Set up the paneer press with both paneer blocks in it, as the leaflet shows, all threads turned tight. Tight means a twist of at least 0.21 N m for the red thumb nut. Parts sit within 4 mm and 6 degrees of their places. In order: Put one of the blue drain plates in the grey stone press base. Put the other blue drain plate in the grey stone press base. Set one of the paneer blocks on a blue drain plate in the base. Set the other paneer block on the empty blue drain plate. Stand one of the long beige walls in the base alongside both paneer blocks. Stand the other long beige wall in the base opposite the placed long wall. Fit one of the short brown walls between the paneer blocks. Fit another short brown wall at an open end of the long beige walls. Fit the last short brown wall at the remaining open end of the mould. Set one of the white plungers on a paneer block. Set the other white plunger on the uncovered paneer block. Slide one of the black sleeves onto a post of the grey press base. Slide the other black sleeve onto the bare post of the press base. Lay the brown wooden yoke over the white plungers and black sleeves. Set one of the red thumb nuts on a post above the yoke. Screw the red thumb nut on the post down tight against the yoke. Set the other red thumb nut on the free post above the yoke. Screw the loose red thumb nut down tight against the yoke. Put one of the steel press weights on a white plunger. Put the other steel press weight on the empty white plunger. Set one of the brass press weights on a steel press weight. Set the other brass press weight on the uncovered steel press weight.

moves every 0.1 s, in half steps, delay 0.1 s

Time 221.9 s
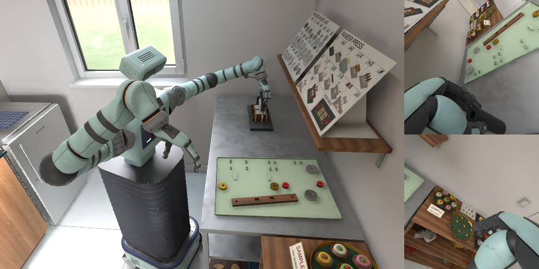C535 R481608378500600500589500454081t513490603i518589604m503590605e401607373 L583665571500600499459501591016t513474604i520446605m505445605e509646604

hold
hold
hold
hold
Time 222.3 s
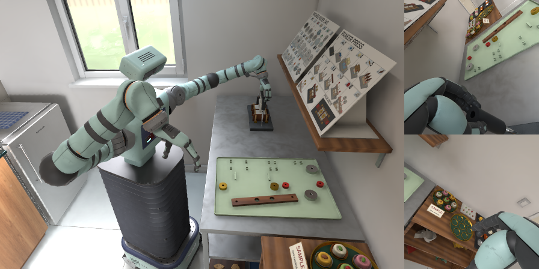C535 R481608378500600500589500454081t513490603i518589604m503590605e401607373 L585666574500600500460500591016t513474604i520446605m505445605e510646603

hold
hold
L497496497
hold
hold
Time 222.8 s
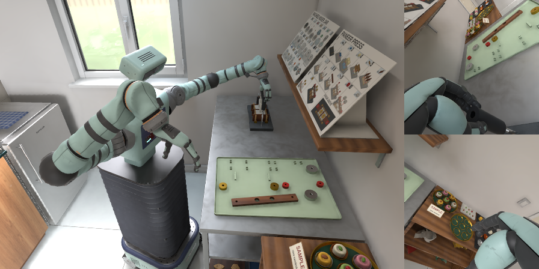C535 R481608378499600500589500454081t513490603i518589604m503590605e401607373 L585666574500600500460500591016t513474604i520446605m505445605e510646603

hold
L496502502497500499500
L496508502497500497500
L496510502
L496514502
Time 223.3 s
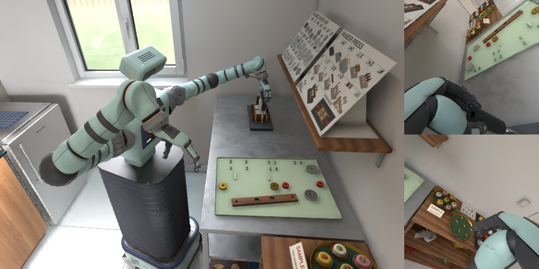C535 R481608378499600500589500454081t513490603i518589604m503590605e401607373 L585667574501600499460502591016t513474604i520446605m505445605e509647603

L497520499
L497526499
L496530500
L496528500
